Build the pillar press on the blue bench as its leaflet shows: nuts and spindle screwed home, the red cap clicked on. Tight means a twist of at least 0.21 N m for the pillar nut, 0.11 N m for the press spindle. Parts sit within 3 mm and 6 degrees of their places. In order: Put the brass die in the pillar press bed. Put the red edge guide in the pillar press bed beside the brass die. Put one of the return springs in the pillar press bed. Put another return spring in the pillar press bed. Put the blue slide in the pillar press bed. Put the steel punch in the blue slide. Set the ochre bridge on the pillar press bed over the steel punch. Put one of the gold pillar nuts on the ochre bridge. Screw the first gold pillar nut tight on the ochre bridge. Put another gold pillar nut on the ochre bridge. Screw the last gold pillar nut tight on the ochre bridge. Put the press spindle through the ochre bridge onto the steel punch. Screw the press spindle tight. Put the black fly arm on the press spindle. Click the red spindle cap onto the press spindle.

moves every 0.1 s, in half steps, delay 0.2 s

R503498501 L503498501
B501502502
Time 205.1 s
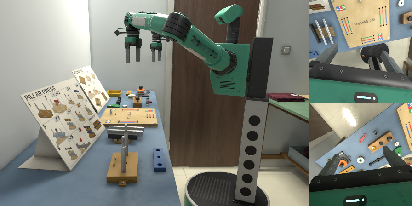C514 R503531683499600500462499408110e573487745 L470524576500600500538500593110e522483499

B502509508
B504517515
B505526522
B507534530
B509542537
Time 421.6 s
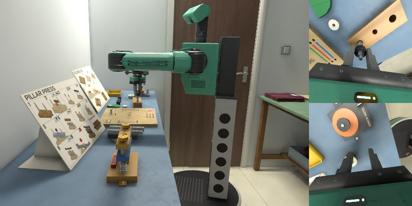C514 R474582728501600499596499473040e554526777 L471584650500600500566500575029e452521559

L504430432500470500500e506460433
L504438413500466500500
L505444402500464500500
L505456398500462500500
L503462396498460501500
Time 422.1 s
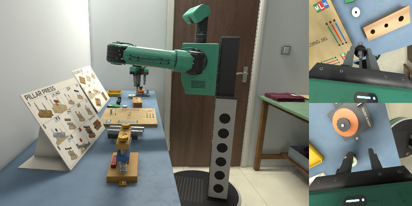C514 R474582728501600499596499473040e554526777 L472566632500600501542499591029e455511540

L503468398497460499500
L504472400499462498500e541488399
L505476402500462500500e547490403
L505478402498460501500e551496404
L505480404498460501500e557500409
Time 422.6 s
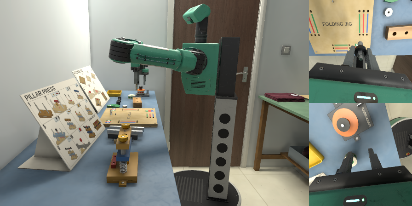C514 R474582728501600499596499473040e554526777 L472558605499600501507499600029e465508512

L504482406500462500500e564502411
L505482408499462498500
L505482410499460498500
L505482410500460500500
L504484413498462501500
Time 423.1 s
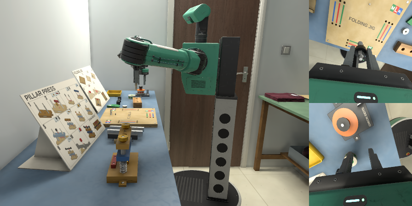C514 R474582728501600499596499473040e554526777 L473553580500600501470499596029e483509488

L504486413498462501500
L504486413498462501500
L504488413500462500500
L504490413500462500500
L504492413498460501500
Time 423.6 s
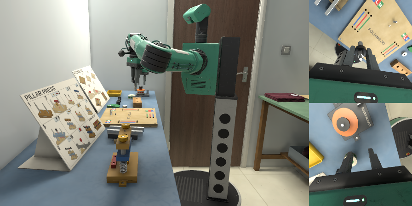C514 R474582728501600499596499473040e554526777 L474550556499600501438499579029e506515471

L503494415498460501500
L503496415500462500500
L502498413500462500500
L502498413498462501500
L504500413498462501500e568526489
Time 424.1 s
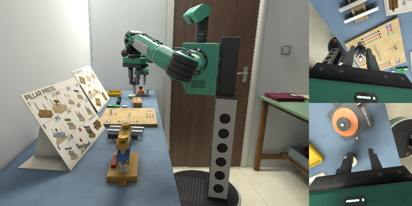C514 R474582728501600499596499473040e553526777 L474549533499600501414499551029e529522462

L501502411498462501500e562526491
L501502411500462500500e559522494
L501502411500462500500e555520495
L503502409498462501500e550506499
L503502409498460501500e554492498
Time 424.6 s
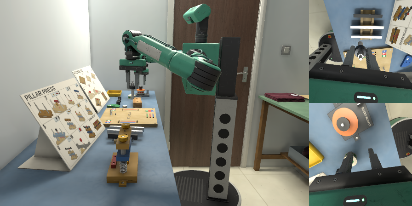C514 R474582728501600499596499473040e553526777 L474550508499600501401499517029e547528459

L503504409498460501500e556470499
Re498494501 L501506405498462501500e551462501
Re498496501 L501504403498462501500e545452503
L500504401498462501500e535462504
L500504399499462503500
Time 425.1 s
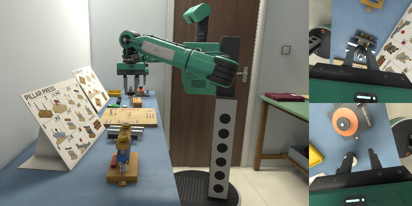C514 R474582728501600499596499473040e553526777 L474553482500600500402500480029e562521459

L500508395501462502500
L500510393500462500500
L500510393498464501500
L499510398498468501500e491502499
L502510413498474501500e487506498
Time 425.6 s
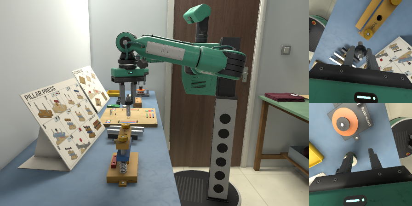C514 R474582728501600499596499473040e553525777 L474555453500600500415500447029e566517460

L500512433498480501500
L499510456498486501500
L499506477498492501500
L501502491
L502498499500498500500
